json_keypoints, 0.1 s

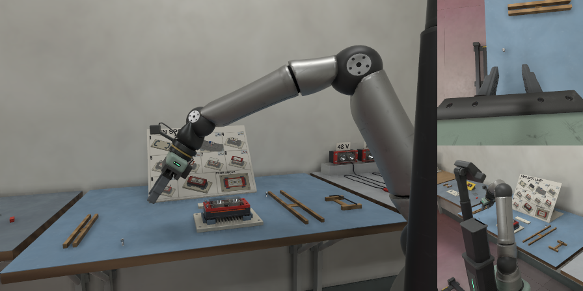R 298 553 118, -2 58 -81, 100 3 0, 40. Base. Camera -338 483 318, 98 -16 -13, -16 -99 -3
{"arm": {"points": [300.2, 483.0, 215.9, 268.2, 551.8, 118.2, 328.5, 553.4, 118.2]}, "base": [0.0, 0.0, 0.000]}

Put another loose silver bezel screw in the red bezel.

{"arm": {"points": [287.8, 529.2, 203.7, 255.4, 599.7, 107.3, 315.7, 601.3, 107.1]}, "base": [0.0, -0.1, 0.000]}
